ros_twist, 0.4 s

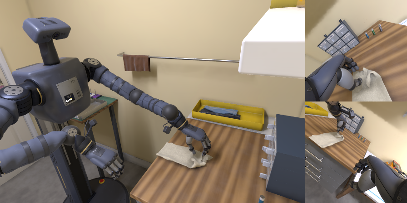R 463 -179 215, 13 17 -98, 99 4 13, 34, tips 15 23 124, 21 71 125, 4 71 125, -12 72 121, -28 74 109. L 751 51 190, 17 -1 -99, -99 2 -17, 27, tips 15 -26 124, 21 -68 125, 4 -68 125, -13 -69 122, -27 -70 109. Base. Camera 860 -591 768, -40 81 -44, 91 40 -8

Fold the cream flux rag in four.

right_twist: {linear: {x: 0.000, y: 0.000, z: 0.000}, angular: {x: 0.00, y: 0.00, z: 0.00}}
right_gripper: {position: 0.034}
right_thumb: {thumb_x: 0.000, thumb_y: 0.000, thumb_z: 0.000}
right_index: {index_x: 0.000, index_y: 0.000, index_z: 0.000}
right_middle: {middle_x: 0.000, middle_y: 0.000, middle_z: 0.000}
right_ring: {ring_x: 0.000, ring_y: 0.000, ring_z: 0.000}
right_little: {little_x: 0.000, little_y: 0.000, little_z: 0.000}
left_twist: {linear: {x: -0.007, y: 0.000, z: 0.054}, angular: {x: -0.04, y: -0.07, z: -0.10}}
left_gripper: {position: 0.032}
left_thumb: {thumb_x: 0.000, thumb_y: 0.003, thumb_z: 0.000}
left_index: {index_x: 0.000, index_y: -0.002, index_z: 0.000}
left_middle: {middle_x: 0.000, middle_y: -0.003, middle_z: 0.000}
left_ring: {ring_x: 0.000, ring_y: 0.000, ring_z: 0.000}
left_little: {little_x: 0.000, little_y: -0.002, little_z: 0.000}
cmd_vel: {linear: {x: 0.000, y: 0.000}, angular: {z: 0.000}}
